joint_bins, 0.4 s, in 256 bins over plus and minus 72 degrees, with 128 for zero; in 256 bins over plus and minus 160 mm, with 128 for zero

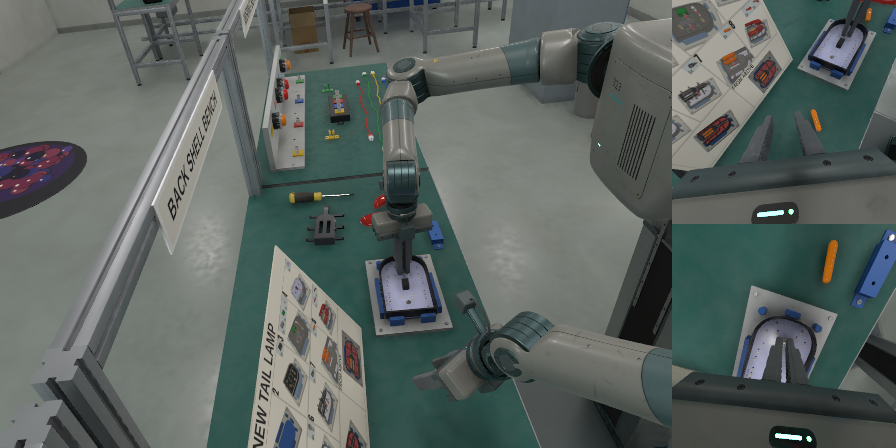R joints 80 25 -102 106 -103 77 164, 541 -73 894, 0 -1 -100, -99 -16 0, 7. L joints 105 69 -130 122 -102 28 2, 549 289 973, 36 -47 -81, -79 -61 0, 40. Torso joints 795. Base. Camera 671 804 1705, 2 -80 -60, -99 5 -10

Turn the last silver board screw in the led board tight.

128 128 128 129 127 127 128 33 128 128 128 128 128 128 128 79 128 128 128 128
